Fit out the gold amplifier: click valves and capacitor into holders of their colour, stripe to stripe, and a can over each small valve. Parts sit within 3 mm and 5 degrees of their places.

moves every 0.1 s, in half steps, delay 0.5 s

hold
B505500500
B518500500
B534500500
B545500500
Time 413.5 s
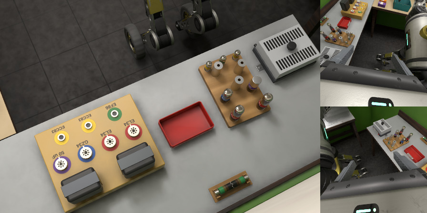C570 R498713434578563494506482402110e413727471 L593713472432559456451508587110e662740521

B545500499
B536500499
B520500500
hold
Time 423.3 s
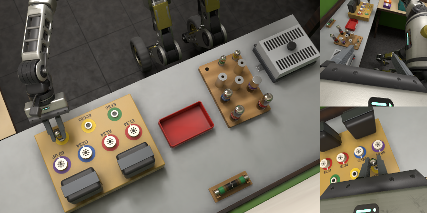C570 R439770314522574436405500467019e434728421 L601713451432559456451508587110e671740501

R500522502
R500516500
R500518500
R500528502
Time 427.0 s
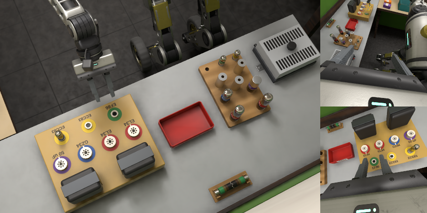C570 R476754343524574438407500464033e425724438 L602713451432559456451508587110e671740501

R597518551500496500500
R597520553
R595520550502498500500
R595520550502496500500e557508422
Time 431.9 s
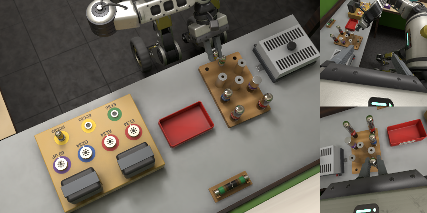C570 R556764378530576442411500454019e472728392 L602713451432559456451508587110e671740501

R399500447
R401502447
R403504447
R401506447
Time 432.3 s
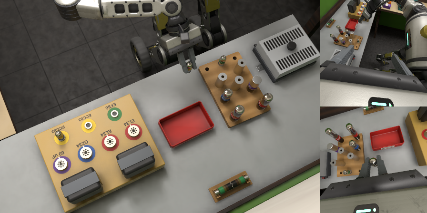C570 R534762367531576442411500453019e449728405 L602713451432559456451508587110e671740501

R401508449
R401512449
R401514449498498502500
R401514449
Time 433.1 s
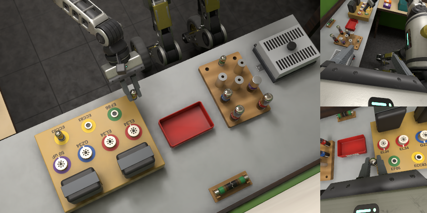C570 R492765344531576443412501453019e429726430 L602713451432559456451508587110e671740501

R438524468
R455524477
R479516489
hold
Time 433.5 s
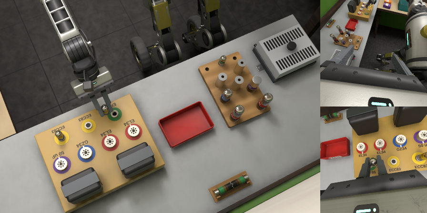C570 R471768333532576443413501451019e428726432 L601713451432559456451508587110e671740501

hold
R500500500
R500502500
R500508500
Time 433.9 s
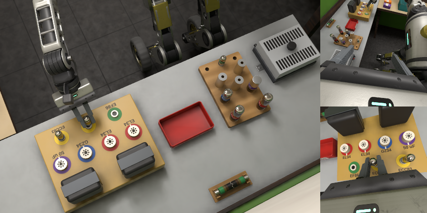C570 R459773326532576443413501451019e429727429 L601713451432559456451508587110e671740501

R500514500
R500516500
R500516500
R500522500
R500530500
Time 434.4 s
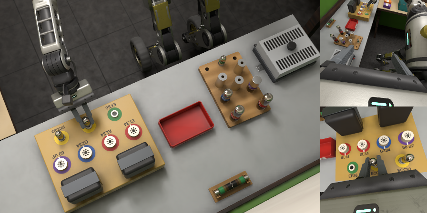C570 R459773326532576443413500451019e429727429 L602713451432559456451508587110e671740501

R500542500
R500548500
R500544500
R500542500
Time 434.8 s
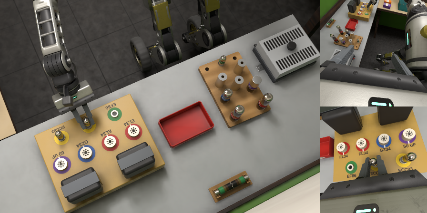C570 R459776326532575443413500451019e429727429 L602713452432559456451508587110e671740501

R500532500
R500518500
R500508500
R500500500
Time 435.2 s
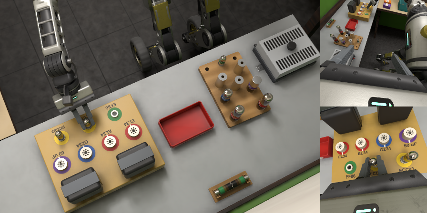C570 R459777326532574441412500452019e429727429 L602713452432559456451509587110e671740501

R500498500
hold
hold
R500498500500500500515
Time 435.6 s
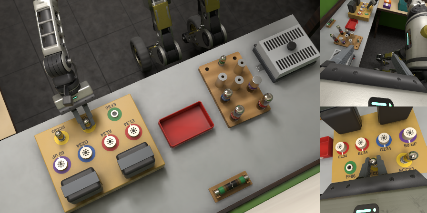C570 R459777326532575442412500452019e429727429 L602713452432559456451508587110e671740501

hold
hold
hold
R500480504
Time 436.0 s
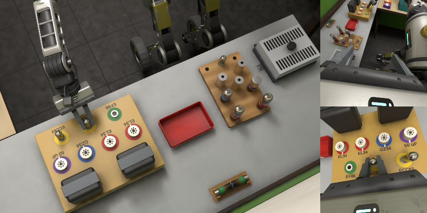C570 R459777326532576443413500451019e429727428 L602713451432559456451508587110e671740501

R499444512
R506418524
R526412536
R549424545
R571446553
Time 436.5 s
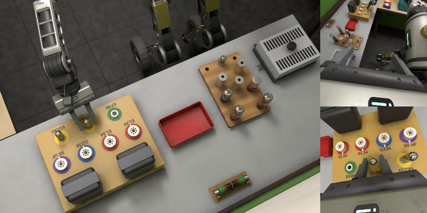C570 R459777326532575443413500451034e429727429 L601713451432559456451508587110e671740501

R584470556502500500500
R591490554
R595504554502500500500
R597508555
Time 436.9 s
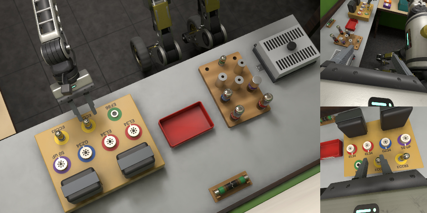C570 R461762331532575443413500451034e427725433 L601713451432559456451508587110e671740501

R597512553
R597514553
R595516552502502500500
R595520552
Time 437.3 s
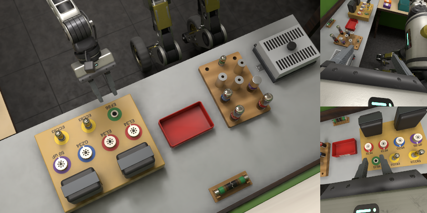C570 R478754343531576443412500452034e426724436 L602713451432559456451508587110e671740501

R595522552
R595524552e539516432
R593526552e551514427
R593526552502502500500
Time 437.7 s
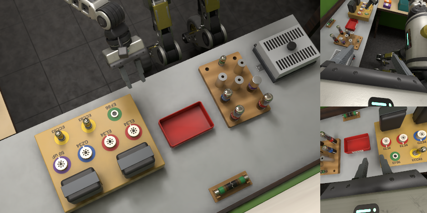C570 R499756355531576443412500452034e427725433 L601713451432559456451508587110e671740501

R593530552
R593532552
R591534550
R591534550e610528437
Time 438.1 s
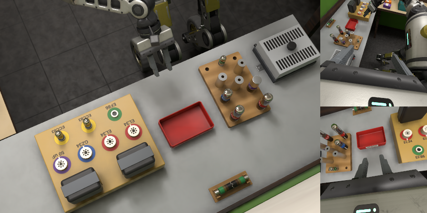C570 R519761366530577443412500453034e434728420 L601713451432559456451508587110e671739501

R589534550e616526448
R585532548
R575530543
R562526534
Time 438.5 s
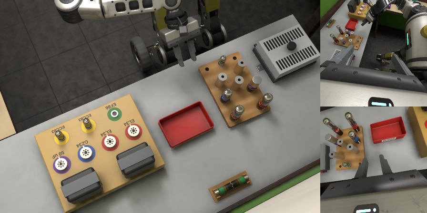C570 R539767378530577444412500453034e451733403 L602713451432559456451508587110e671740501

R541520523
hold
R502502502
hold
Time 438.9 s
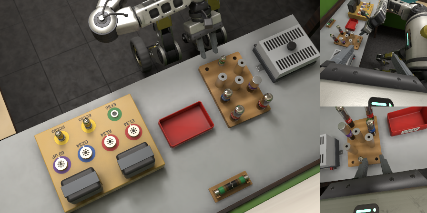C570 R557774388530577444411500454034e475740392 L602713451432559456451508587110e671740501

hold
R509518481500502500500
R519538461
R518546465
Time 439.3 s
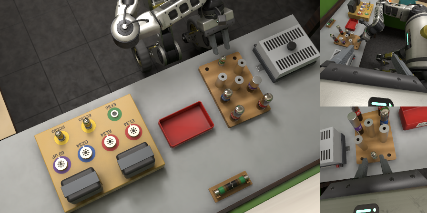C570 R567778394530577444411500453034e487744390 L602713451432559456451508587110e671740501

R509540479
R505526492
R502512498
R500504500
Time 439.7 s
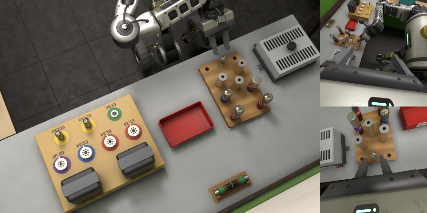C570 R567779392529577444411500454034e487744390 L601713452432559456451508587110e671740501

hold
hold
R500500500500500500466
hold
